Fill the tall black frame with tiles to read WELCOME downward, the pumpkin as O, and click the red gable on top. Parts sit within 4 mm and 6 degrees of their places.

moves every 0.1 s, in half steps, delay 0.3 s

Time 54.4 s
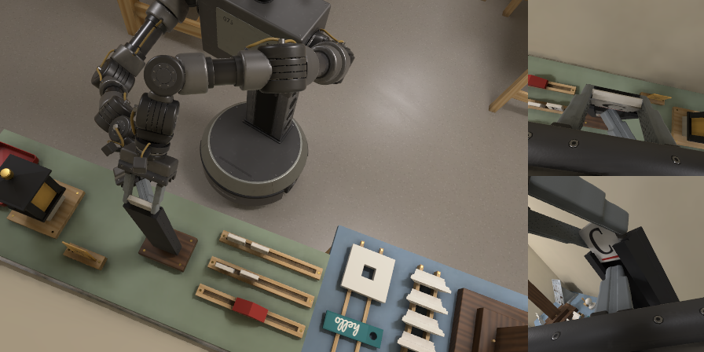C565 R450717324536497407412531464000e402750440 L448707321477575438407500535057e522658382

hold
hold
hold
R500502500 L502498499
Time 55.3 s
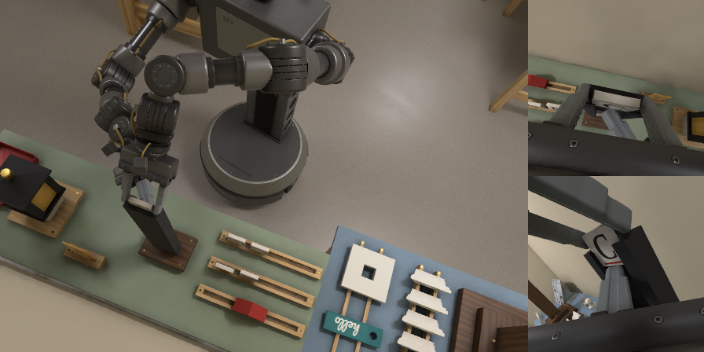C565 R450718324536497407412531465000e402750440 L448706322477575438406500535068e522658382

R501592502527510525500 L601486487498500501500e604462484
R500594500529510525500 L614508477e616474474
R498594501528508523500 L614526475
R496592501530508522500 L605550474
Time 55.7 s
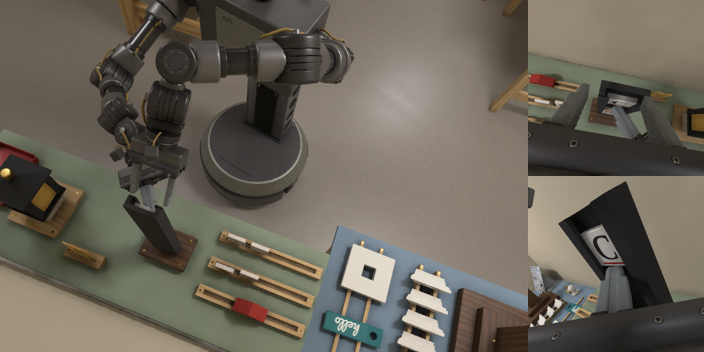C565 R450731324531512406407523473000e401750441 L456700324477575438407500536068e531652382

R497590503529506520500 L590572474
R499570503522504516500 L574592475
R499552503516504512500 L562602476500498500500
R500532506511502507500 L552606478
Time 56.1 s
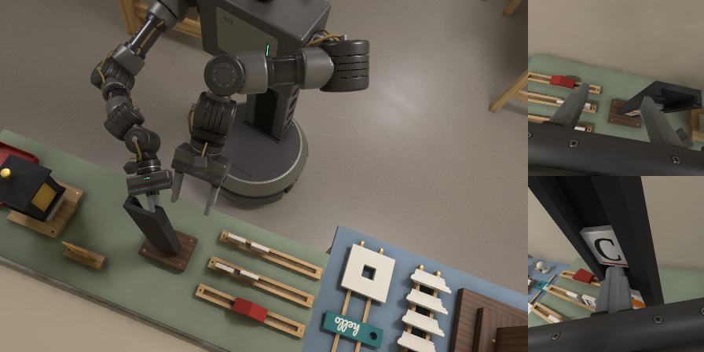C565 R449752325520537409402511483000e403748438 L480706319476574437407500536068e558651374

R503520510508502504500 L550608478
R505512517505500503500 L550610478
R508506520 L550608478498500501500
R510500524 L552610478
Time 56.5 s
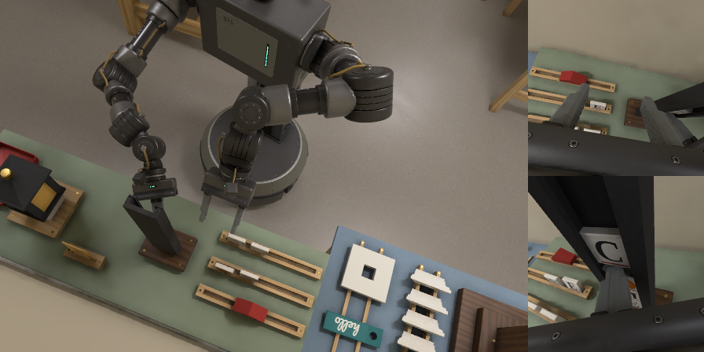C565 R449761326515547413401505485000e404748437 L492726314477574437406500535068e568661364

R510498524 L550608478e549590455
R505496517 L548610479e554598458
L548612479e548594466
L540612481
